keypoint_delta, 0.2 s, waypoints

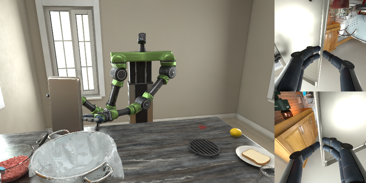R -582 328 1112, -8 -31 -95, 100 -1 -8, 3, tips 0 -7 144, 12 13 146, -12 13 146. L -341 445 989, -70 -28 -65, 70 -10 -71, 3, tips 0 13 143, 12 -7 146, -12 -7 146. Camera 633, 0 27 96, 100 2 0

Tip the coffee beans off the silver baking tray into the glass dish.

R505523530502468513492468513t500520489i500487494m500486494 L499500512494475519501477513t500480489i500513494m500513494
